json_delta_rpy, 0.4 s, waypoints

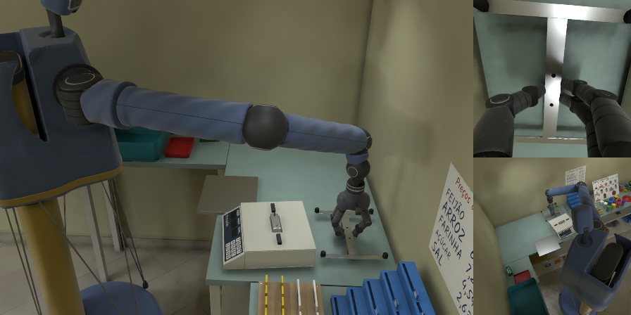R 835 -613 37, 0 0 -100, -86 51 0, 23, tips 0 -22 176, 15 23 178, -15 23 178. Base. Camera -79 -1553 1048, 39 78 -49, 89 -45 -1

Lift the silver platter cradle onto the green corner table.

{"arm": {"position": {"x": -0.3, "y": 0.1, "z": -10.6}, "rotation": {"roll": -0.1, "pitch": -0.3, "yaw": 0.0}, "grip": 0.05, "thumb": {"thumb_x": 0.0, "thumb_y": 11.8, "thumb_z": -5.2}, "index": {"index_x": 0.0, "index_y": -11.1, "index_z": -3.4}, "middle": {"middle_x": 0.0, "middle_y": -10.2, "middle_z": -3.1}}, "base": {"forward": 0.5, "left": -0.3, "turn_left": 0.0}}
